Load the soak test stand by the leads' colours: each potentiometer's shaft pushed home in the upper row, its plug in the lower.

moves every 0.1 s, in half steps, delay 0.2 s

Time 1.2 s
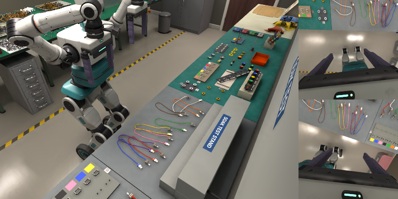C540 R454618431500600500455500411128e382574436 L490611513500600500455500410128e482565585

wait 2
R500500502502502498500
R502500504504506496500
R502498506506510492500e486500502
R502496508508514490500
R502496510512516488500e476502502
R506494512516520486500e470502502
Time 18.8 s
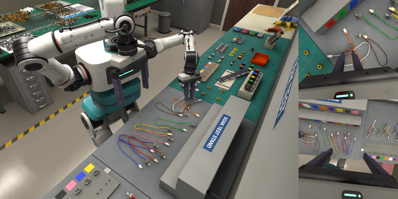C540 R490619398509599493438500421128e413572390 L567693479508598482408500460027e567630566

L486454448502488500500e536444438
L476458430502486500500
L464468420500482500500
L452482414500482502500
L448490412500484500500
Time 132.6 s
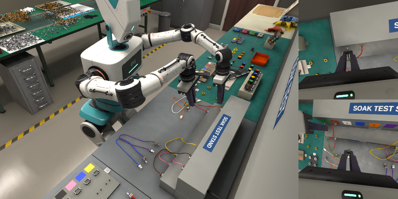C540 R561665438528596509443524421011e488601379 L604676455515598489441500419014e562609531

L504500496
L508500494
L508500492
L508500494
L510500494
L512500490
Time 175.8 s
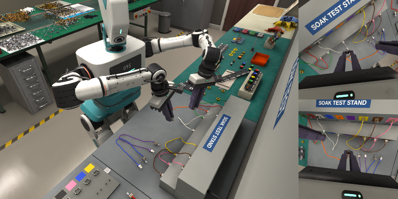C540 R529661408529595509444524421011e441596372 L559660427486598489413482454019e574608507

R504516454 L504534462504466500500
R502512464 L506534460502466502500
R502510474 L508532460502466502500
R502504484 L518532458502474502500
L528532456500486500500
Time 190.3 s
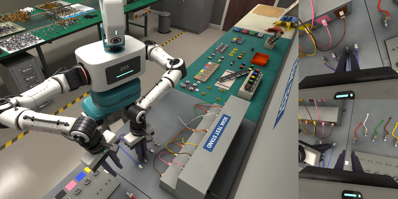C540 R474675352527596506443521421024e385616371 L498700384509599491424501435014e538618449

R542526562494492506500 L524480558480490520500
R550532574492492506500e552482488 L522488556478490522500
R554536580492492506500e566480488 L522492554478490522500
R556536582492490506500e578480490 L522494556476490522500
R556536582492490506500e588488492 L522496556476488522500
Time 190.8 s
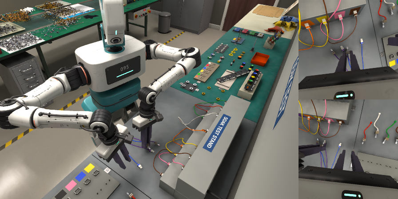C540 R484682367522598502447514416024e397613368 L503693398495596473432477431014e562612468

R556534582492492506500e594492496 L522494556476488520500
R552534578492492506500e598490504 L522494556474490518500
R546532570492492506500e594492510 L522494556474490518500
R538524554494494504500e572496510 L518494548478492516500
R526516538496494502500 L514496538482494512500
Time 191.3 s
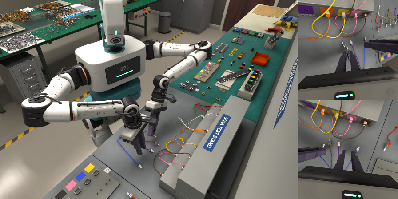C540 R499692389515599496453503412024e423609368 L509692413481584449447448434014e580619498

R512508520 L508498520490496508500
hold
R502500498
hold
R500500500
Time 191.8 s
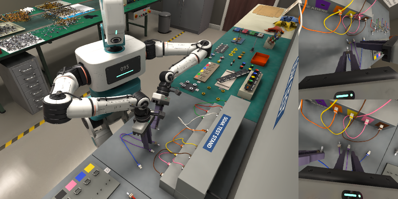C540 R504695396513599493456500410024e430609369 L512691420477576439454436438014e583624510

hold
hold
R502516500
R504530500
R504534498
R504528498500502500500
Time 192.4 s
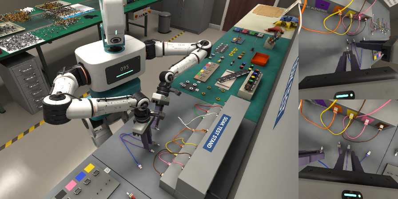C540 R505697396513599494456500410024e431611369 L512691420477576439454436438014e583624510

R502522500
R502516498
R502510500
hold
hold
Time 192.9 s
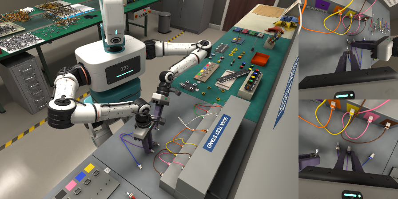C540 R506704396513599493456500410024e433614368 L512691420477576439454436438014e583624510

R500502500500500500476
hold
hold
hold
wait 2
R498498500
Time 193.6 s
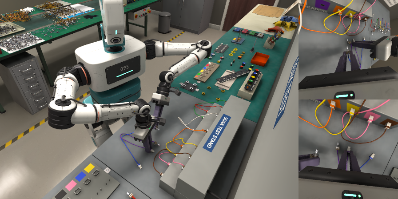C540 R506704396513599493456500410011e433614368 L512691420477576439454436438014e583624510

R496478500
R490458500502500500500e480478500 L500500498502500498500
R478458490512502494500e446486492 L494502482510500492500
R468470478520506488500 L488506462520502484500
R462482470526508486500 L484506452526504478500
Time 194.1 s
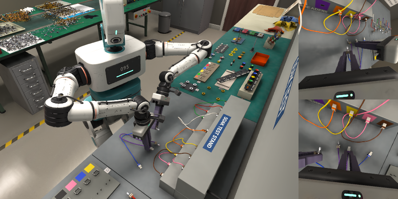C540 R503697395515599497455504411011e427611368 L512691418479578442453439436014e582622505

R460490468528508484500 L482506452526504478500
R460492470528508482500 L484506454526504478500
R462492470528508482500 L484506452526504478500
R462492468528508482500 L482506452524504478500
R462494468528508482500 L482508452524504478500
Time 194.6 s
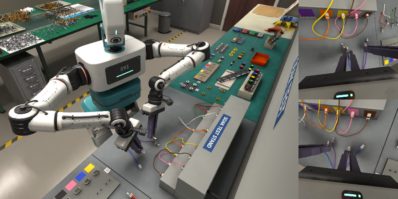C540 R492693387531593520452534419011e397621366 L507693405495593465440469426014e567612475

R462494468526510480500 L484508452524504478500
R462492468524508482500 L484510454524504478500
R468494474522506484500 L486524462516502484500e426510444
R476496482516504488500 L490540472508502490500e450518464
R488498490508502494500 L498540486
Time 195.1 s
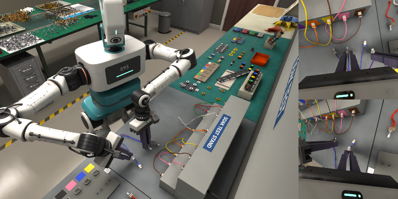C540 R482691379549578538454561435011e377629373 L502697393513598486434498425014e545612454

L502530494500500498513
L502516500
L500504500
L500500500
hold
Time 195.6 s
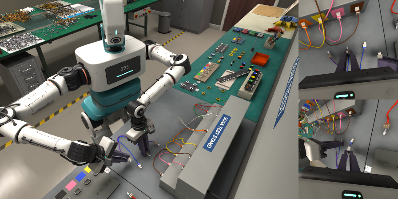C540 R480691377552575541456564437011e375630374 L502703391515598488434501425014e541616451

hold
L500496500
L498480502
L494462504
L492456506
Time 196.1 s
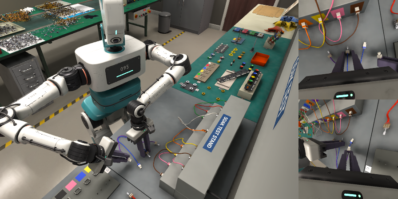C540 R480691377552575541456564437011e375630374 L501701391515598488434501425027e541615451

L494462506
L498476502
hold
hold
hold
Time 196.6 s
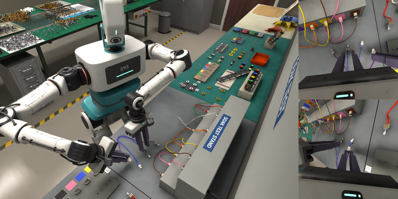C540 R480691377552575541456564437011e375630374 L500693392515598488434501425027e542611452

hold
L508500514500488500500
L518500526500476500500e514488512
L524500530500472500500e518484516
L524500532500472500500
L524500532500470500500
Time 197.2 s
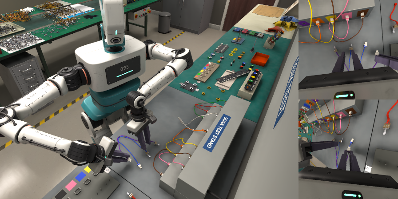C540 R480691377552575541456564437011e375630374 L504693396517598490445501416027e544609455

R500500500 L524500532500470500500
L520500528500474500500
L516500524502480500500
L510500514502488500500
hold
